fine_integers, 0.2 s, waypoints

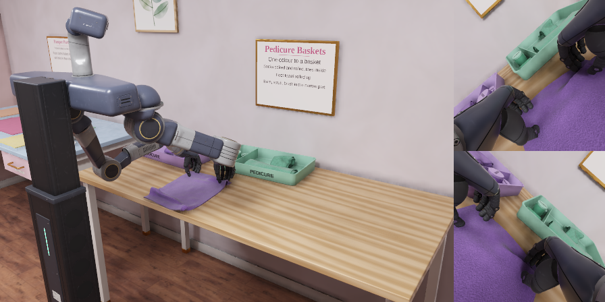R 632 -65 23, 3 4 -100, 98 22 4, 19, tips 16 32 123, 21 65 125, 4 66 125, -12 67 122, -27 69 110. L 622 98 24, 6 -4 -100, -99 11 -6, 34, tips 15 -22 124, 21 -71 125, 4 -71 125, -13 -72 122, -28 -73 109. Base. Camera -721 -1155 751, 75 58 -32, 61 -79 -2
63150,-6479,2273,-19618,-24472,-776,1869,1554,3173,12310,2104,6518,12471,421,6566,12541,-1212,6664,12152,-2717,6859,10962,62176,9820,2402,-20762,23324,-1090,3442,1481,-2184,12431,2072,-7140,12536,423,-7113,12518,-1271,-7218,12179,-2759,-7344,10893,0,0,0

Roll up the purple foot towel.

63204,-6482,2127,-19633,-24477,-801,2351,1535,2723,12396,2102,6677,12478,423,6608,12588,-1214,6657,12154,-2704,6849,10960,62209,9828,2148,-20762,23323,-1081,3427,1471,-2171,12420,2069,-7162,12530,420,-7102,12517,-1251,-7229,12111,-2752,-7350,10890,-1,-3,-2
